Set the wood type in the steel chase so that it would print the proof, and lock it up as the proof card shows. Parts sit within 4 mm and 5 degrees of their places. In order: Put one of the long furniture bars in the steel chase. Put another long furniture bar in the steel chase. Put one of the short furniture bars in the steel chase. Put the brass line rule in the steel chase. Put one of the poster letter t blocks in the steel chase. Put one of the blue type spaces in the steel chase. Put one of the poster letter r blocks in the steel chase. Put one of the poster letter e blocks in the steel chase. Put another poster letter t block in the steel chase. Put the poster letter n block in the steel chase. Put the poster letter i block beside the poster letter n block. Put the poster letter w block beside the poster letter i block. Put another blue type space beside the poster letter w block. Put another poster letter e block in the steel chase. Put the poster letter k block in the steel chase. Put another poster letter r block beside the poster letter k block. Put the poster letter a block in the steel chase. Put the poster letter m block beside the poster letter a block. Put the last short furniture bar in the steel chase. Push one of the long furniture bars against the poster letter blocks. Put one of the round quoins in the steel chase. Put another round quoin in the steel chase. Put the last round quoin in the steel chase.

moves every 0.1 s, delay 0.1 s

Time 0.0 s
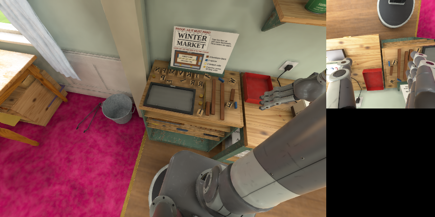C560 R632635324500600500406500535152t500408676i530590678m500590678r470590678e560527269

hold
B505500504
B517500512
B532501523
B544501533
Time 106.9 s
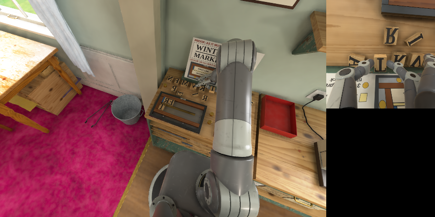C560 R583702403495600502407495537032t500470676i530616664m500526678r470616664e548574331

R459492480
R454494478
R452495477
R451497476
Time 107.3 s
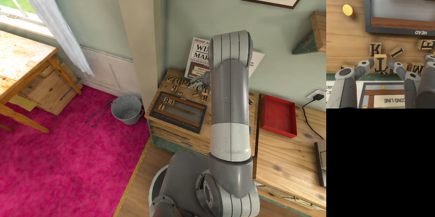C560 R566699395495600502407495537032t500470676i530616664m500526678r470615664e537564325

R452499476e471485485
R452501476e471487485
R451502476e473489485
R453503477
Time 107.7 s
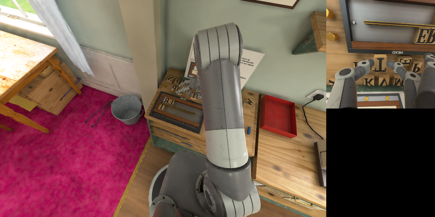C560 R542700383495600502407495537032t500470676i530616664m500526678r470615664e525557318

R457505479
R466506483
R476507488
R487504494
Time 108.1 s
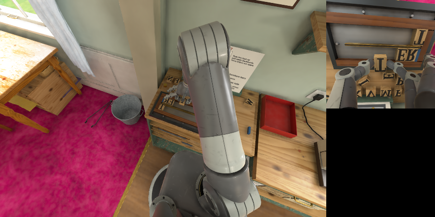C560 R528702376496600502407495537032t500470676i530616664m500526678r470615664e517556314

R496501498
hold
hold
hold
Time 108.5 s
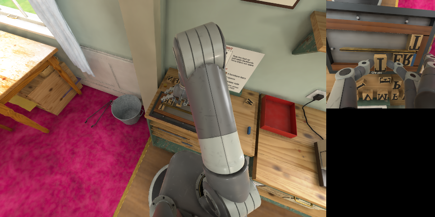C560 R525702374495600502407495537032t500470676i530616664m500526678r470615664e517556313

R501503500500502500500
R501507501500503500500
R501510500500502500500
R500511499
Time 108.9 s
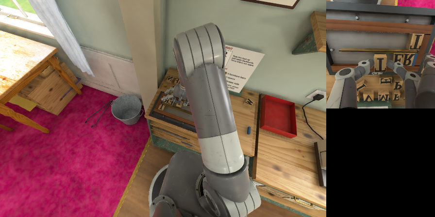C560 R526704375495600502408495540032t500470676i530616664m500526678r470615664e517557315

R500511499
R500511500
R500510499
R500507500m500498499r500500501
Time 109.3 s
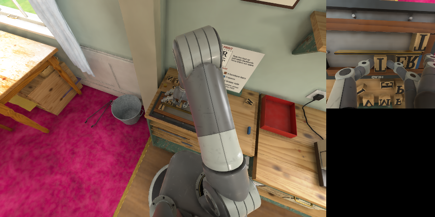C560 R526710374495600502408495540032t500470676i530616664m500526678r470615664e517560318

R500503500t500501500m500499500r500500501
Rt500499500m500501500r500499500
Rt500497500m500502500r500499500
Rt500496500m500504500
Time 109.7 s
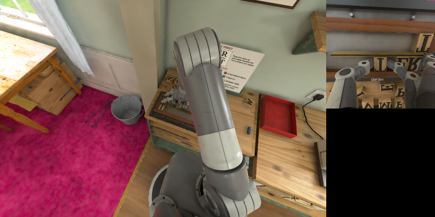C560 R526711375495600502408495540033t500470676i530616664m500527678r470615665e517561318

Rt500496500
Rt500498500m500504500
hold
R500500500500500501500m500504500
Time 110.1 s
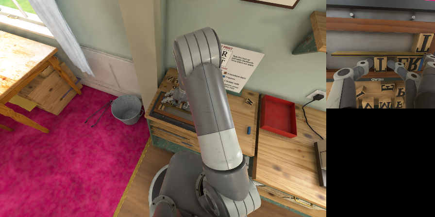C560 R526711374495600502408495540039t500466676i530616664m500529678r470615664e517561318

R501499500503500507500e521494502
R503497500506500513500m500504501e540489503
R506495501507500516500e550490503
R504495501506500515500i500504497m500501501r500505497e549493503
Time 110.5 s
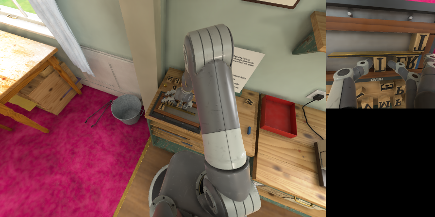C560 R526710375483598508410481539042t500466676i530616664m500532678r470615664e531557319

R497496503504500509500i500506495m500499500r500507495e528497501
R490498506i500507494r500507495e505501501
R486500506r500505496e494503502
R486500506i500503497e491503502
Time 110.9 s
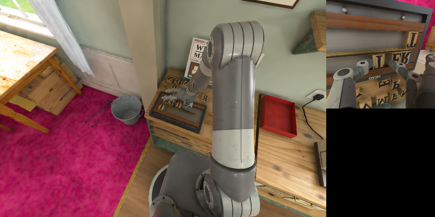C560 R524709377472595512413469538042t500466676i530622659m500532678r470622659e536557320

R491500504r500501499e493502501
R495500502e497501500
Re499501500
hold
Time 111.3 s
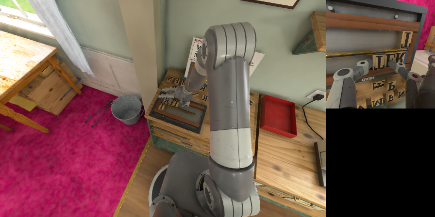C560 R520709378472595512413470538042t500466676i530623657m500532678r470624658e534558320

hold
R501495499
R502489499
R502485499
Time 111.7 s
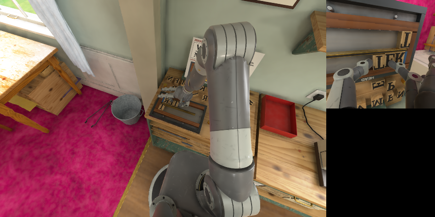C560 R520707378472595512413469538042t500466676i530624657m500532678r470624657e534556318

R501485500500502500500t500499500i500501500m500501500
R498488503499509500500
R495493506498518499500
R493495511498529498500e469499492
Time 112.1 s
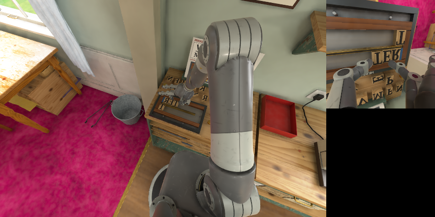C560 R520701379473595514417470547043t500466676i530625657m500532678r470624657e530553315

R492495515498536498500e458502491
R491496516497538498500
R492497518497537499500
R493498519497537499500
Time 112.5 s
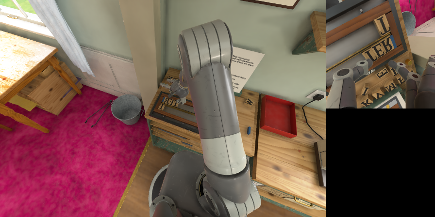C560 R517700386487597521459475588043t500466676i530625657m500532678r470624657e512556311

R493497520497537499500
R492497521497538500500e451530493
R493498523497540500500
R494499525497541501500
